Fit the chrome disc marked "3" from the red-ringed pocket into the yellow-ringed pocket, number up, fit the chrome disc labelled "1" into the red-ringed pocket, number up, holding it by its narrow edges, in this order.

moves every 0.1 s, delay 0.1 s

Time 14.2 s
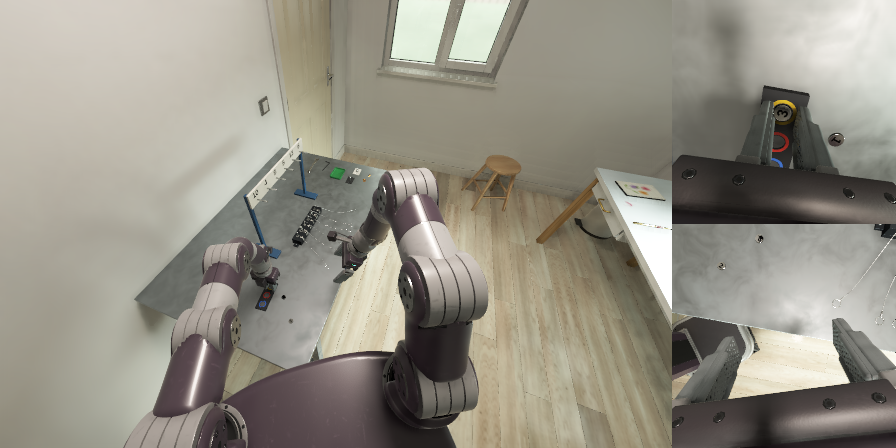C548 R504687364457590506504495600094e532572330 L435734370500600499596500474023e440621327

L504493496
L510491492500500500507
L517491486
L522494482
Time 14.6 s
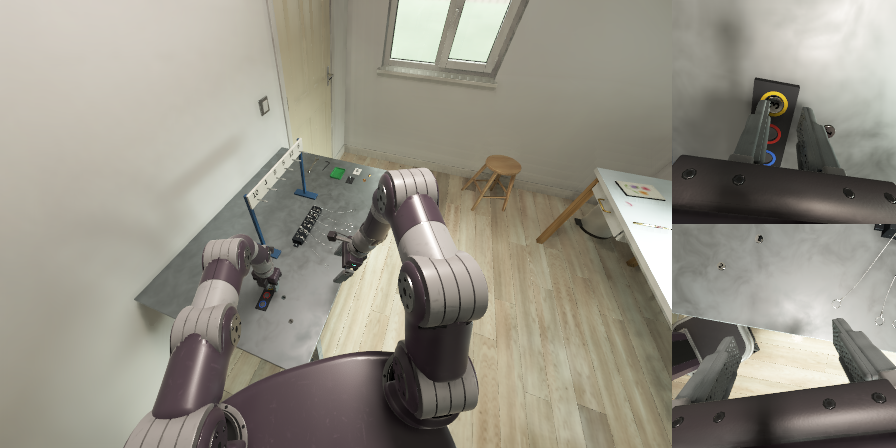C549 R504687364457590506504495600094e532572329 L439732367500600499596500473030e441617327

L524498481
L521503483
L515506488
L508505493
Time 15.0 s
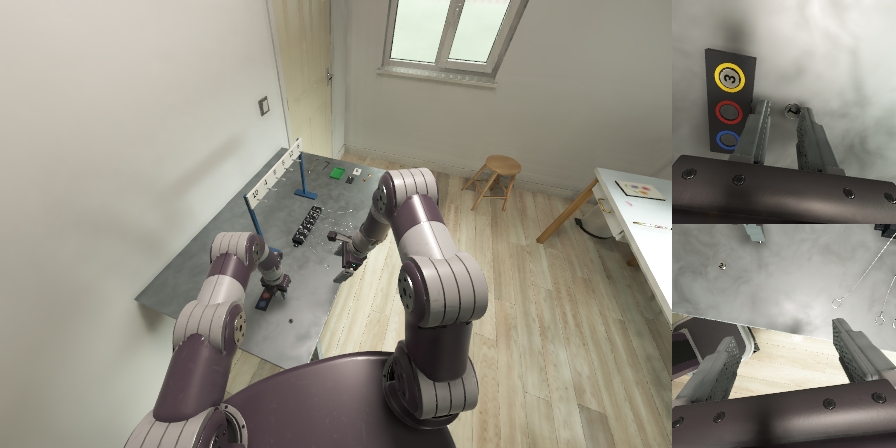C548 R504687364457590506504495600094e532572330 L448732360500600499596500473030e447612328

L503502497
hold
hold
L499503498
L499507498
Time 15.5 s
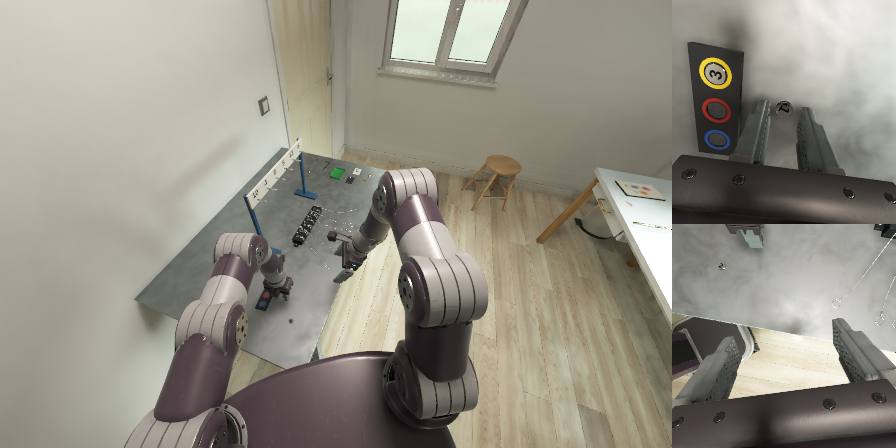C549 R504687364457590506504495600094e532572330 L449733359500600499596500473030e449613328

L500506499
L500504499
L500502499501500499500
hold
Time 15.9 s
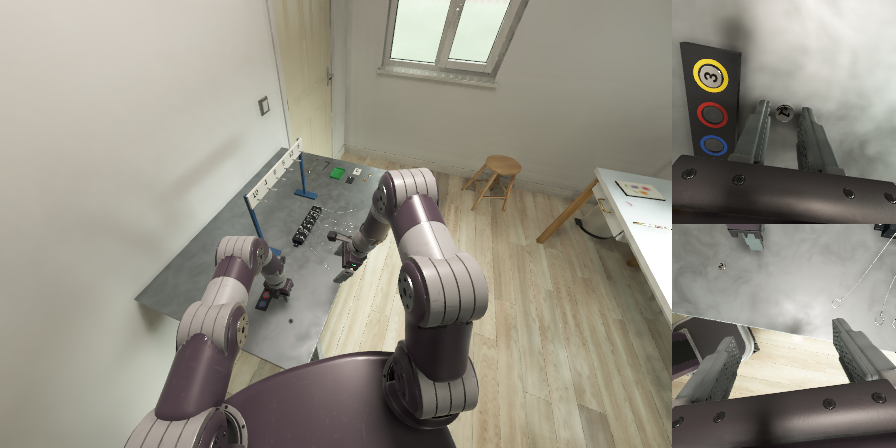C549 R504687364457590506504495600094e532572330 L449736359500600499596500473030e449615328

hold
hold
L500500499500500500497
hold
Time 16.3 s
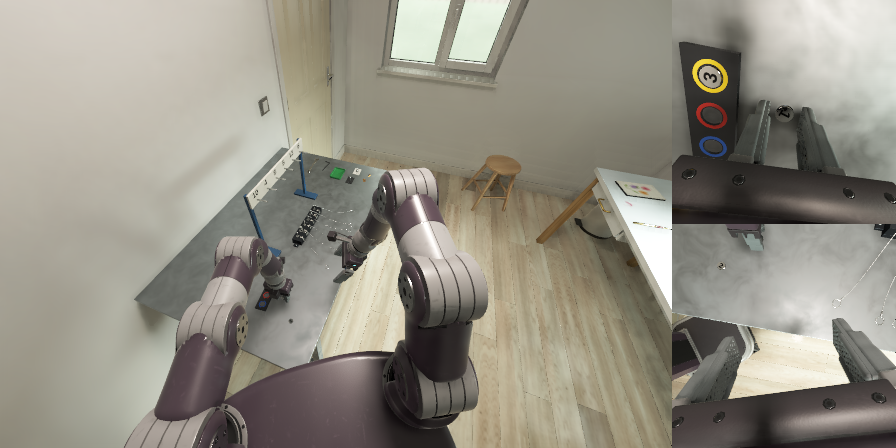C548 R504687364457590506504495600094e532572330 L449736359500600500596499474030e449615328

L500500499500500500497
hold
L500500499500500500497
hold
